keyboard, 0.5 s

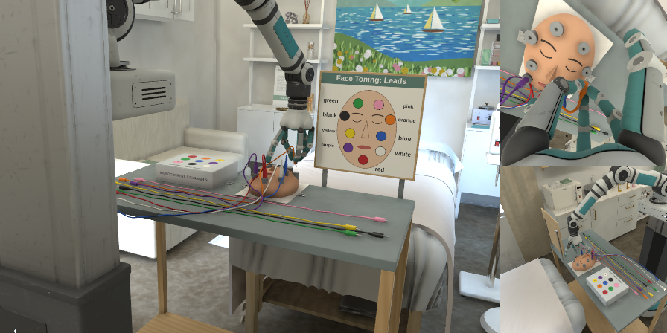R 147 315 1337, 0 100 0, 71 0 -70, 8, tips 0 -11 147, 89 -29 145, 7 10 147, -7 10 146, -91 -30 145. Base. Camera 430, 1 25 97, 100 -3 0

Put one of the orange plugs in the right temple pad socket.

> a1 f2 w1 x8
